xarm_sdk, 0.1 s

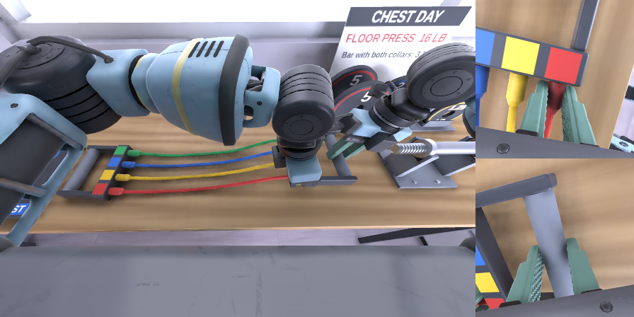R 441 -255 55, 1 19 -98, -1 -98 -19, 26. L 382 -136 55, 1 -26 -96, -100 -1 0, 16. Base. Head 0 57. Camera 216 0 388, 54 0 -84, 0 -100 0
right.set_servo_cartesian([441.0, -254.9, 55.1, -168.9, -0.2, -0.7])
right.set_gripper_position(201)
left.set_servo_cartesian([381.8, -136.2, 54.9, -179.8, -15.4, -89.3])
left.set_gripper_position(124)
base.move(0.0, 0.0, 0.0)
head.move(-0.1, 57.3)

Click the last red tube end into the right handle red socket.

right.set_servo_cartesian([439.0, -250.1, 55.1, -167.9, -0.2, -0.7])
right.set_gripper_position(8)
left.set_servo_cartesian([383.7, -141.0, 54.8, -179.3, -16.4, -89.0])
left.set_gripper_position(0)
base.move(0.0, 0.2, 0.0)
head.move(-0.2, 57.2)
